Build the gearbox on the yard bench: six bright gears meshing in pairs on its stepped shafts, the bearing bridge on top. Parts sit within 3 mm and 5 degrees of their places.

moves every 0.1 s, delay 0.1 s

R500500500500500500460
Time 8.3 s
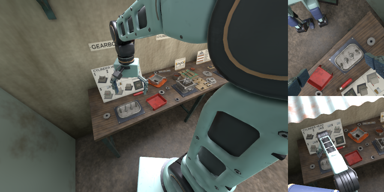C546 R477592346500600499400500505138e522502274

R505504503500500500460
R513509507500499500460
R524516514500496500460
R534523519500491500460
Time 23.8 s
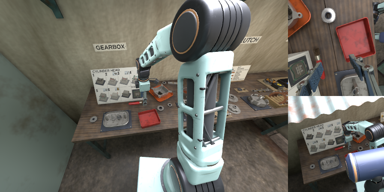C546 R493633371500600500522500402073e521512304

B533467529
B531468528
B528471525
B526474523
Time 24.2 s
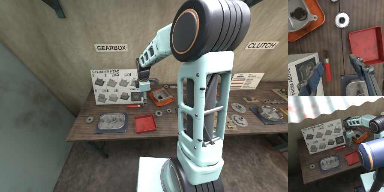C547 R493633370500600500522500402073e521512303

B524476521
B520479519
B517481516
B514485513
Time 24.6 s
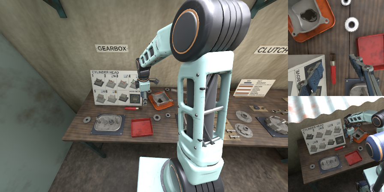C547 R493633370500600500522500402073e522512304

B511488510
B508492507
B504495504
hold
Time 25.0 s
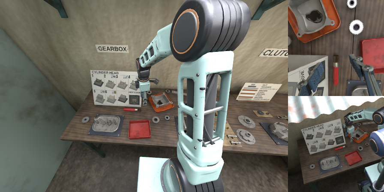C547 R493633370500600500522500402073e521512303

hold
hold
hold
R507506493500501500500
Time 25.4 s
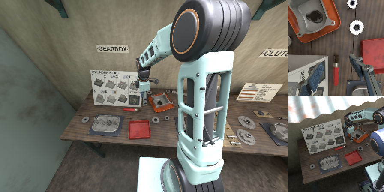C546 R493633371500600500522500402073e521512304

R514513486500502500500
R523521478500506500500
R529527472500511500500
R533531467500513500500
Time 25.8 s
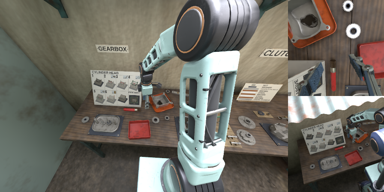C547 R499638365500600500518500402073e523511302

R534531467500513500500
R532531469499511500500
R527530473499509499500
R518527483500506499500
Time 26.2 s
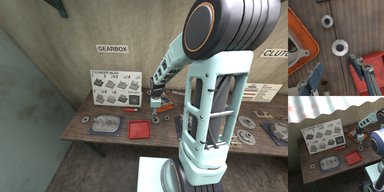C546 R513652351499600500499500400073e526510301

R508522492
R503512497
hold
R500500500
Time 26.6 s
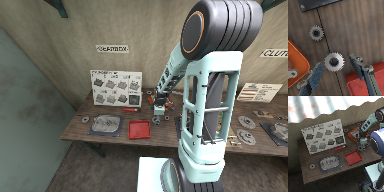C547 R518661346500600500494500400073e526513305

hold
hold
hold
R497505504
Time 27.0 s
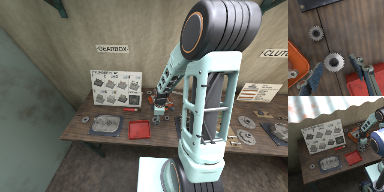C547 R518661346500600500494500400073e526513305

R496510507499500500500
R497513506
R499512502
R500507499
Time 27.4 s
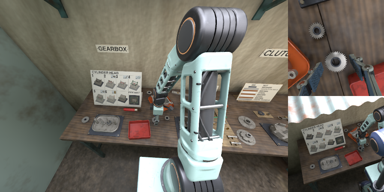C547 R517664348500600499494499400073e525516310

hold
R500500500
R500500500500500500460
R500500500500500500460
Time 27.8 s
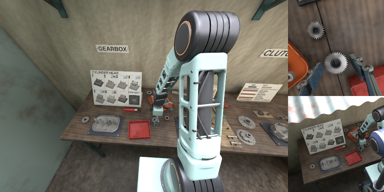C546 R517666348500600499494499400073e525517311

R500500500500500500460
R500500500500500500460
R500500500500500500460
R500500500500500500490
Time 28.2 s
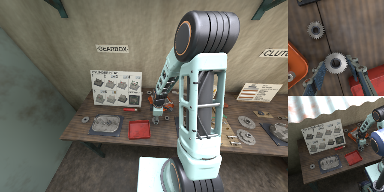C546 R517666348500600499494499400056e525517311

R500500500500500500490
R500500500500500500490
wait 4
R500491500
R499480500
R494468499
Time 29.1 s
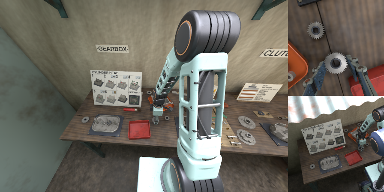C547 R517665348500600499494499400055e525516310

R487462499
R474467498
R461476497500500501500
R452484495
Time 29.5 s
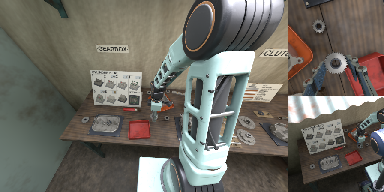C546 R511651348500600500494500400055e524509299

R448486495500501500500
R448489495500501500500
R446489495500501501500
R447489495500501501500
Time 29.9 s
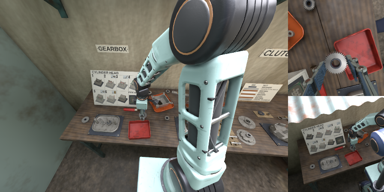C546 R489645346501600500493500400055e518509295

R447488495500501501500
R448489495
R448489495500501501500
R447489495e477507500
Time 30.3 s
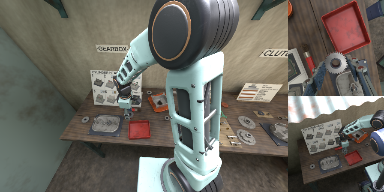C546 R466640343500600500492500400055e510510295

R447489495
R447488495501501500500
R449489495
R449490495500501501500
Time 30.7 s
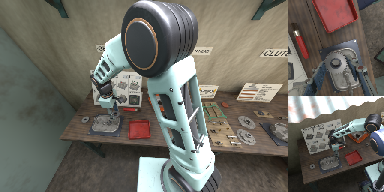C547 R444635341501600500490500400055e499514296

R451493495
R461502496
R472512497
R484518499
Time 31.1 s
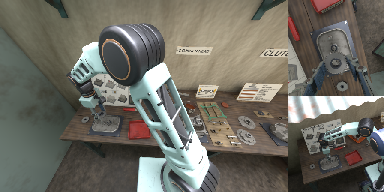C546 R424633339501600500489500401055e489520298

R493518500
R499511500
R500504500
hold
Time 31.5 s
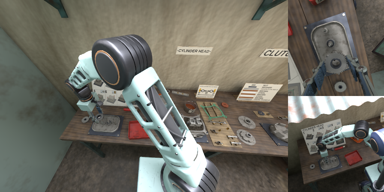C547 R419640338500600500489500401055e484524300

hold
R500503503
R499508505
R499511504
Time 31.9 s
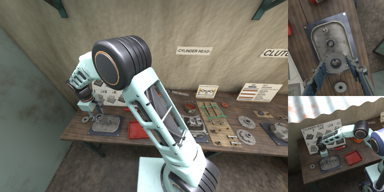C546 R419642339500600500489500401055e483526301

R499512502
R500515500
R500518500
R500520500
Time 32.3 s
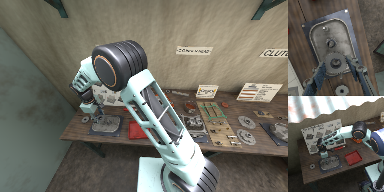C547 R419647340500600500489500401055e482528303

R500521500
R500518500
R501515500
R500511500
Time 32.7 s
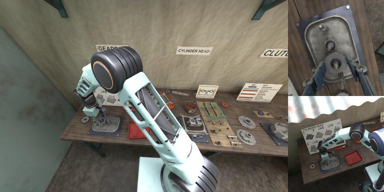C547 R419656340500600500489500401055e479531305

R501510500
R501506500501500500500
hold
hold
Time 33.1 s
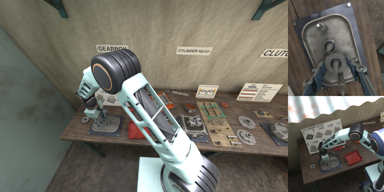C546 R419659340499600500489500401055e478533306

R500501500500500500511
hold
hold
hold
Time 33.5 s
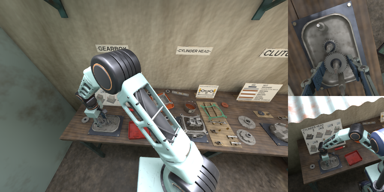C547 R419659340499600500489500401066e478533306

hold
hold
R500490500
R501478500
R504468501
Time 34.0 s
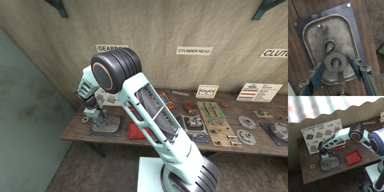C547 R419656340499600501489500401067e479532305

R510464502
R522465506
R534470510
R541476513
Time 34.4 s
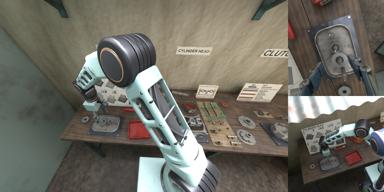C546 R426642342499600501489501401067e486524302

R544479515
R546484519499501499500
R546489523499503499500
R545493526500506499500
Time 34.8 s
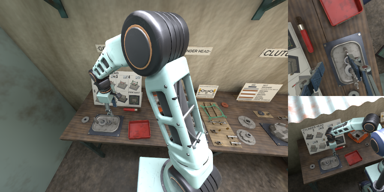C546 R447633351499600500487500401067e502515300

R545496527500508499500
R545498529500509499500
R544500530500510500500
R543501530500511500500
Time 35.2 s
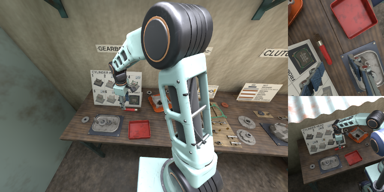C547 R464632361500600500476500403067e508514301

R543502531500511499500
R543503532500511499500e508505512
R542504532500511500500e507506514
R541505533500511500500e509509517
